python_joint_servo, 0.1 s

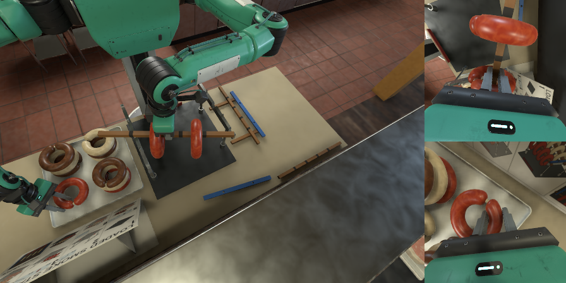R joints 84 77 -116 96 -75 42 142, 522 -482 50, 20 32 -93, 72 -69 -8, 32. L joints 95 10 -83 87 94 -97 143, 571 -61 339, -1 -2 -100, 91 -41 0, 13. Torso joints 683. Base. Camera 885 -121 864, -39 27 -88, 45 89 7
right.servo_j([1.465, 1.348, -2.030, 1.670, -1.316, 0.728, 2.479])
right.gripper.move(0.032)
left.servo_j([1.652, 0.172, -1.449, 1.511, 1.648, -1.692, 2.503])
left.gripper.move(0.013)
torso.move(0.683)
base.move(0.000, 0.000, 0.000)

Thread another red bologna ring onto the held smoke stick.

right.servo_j([1.485, 1.427, -1.950, 1.740, -1.165, 0.756, 2.375])
right.gripper.move(0.000)
left.servo_j([1.655, 0.171, -1.448, 1.512, 1.648, -1.695, 2.504])
left.gripper.move(0.000)
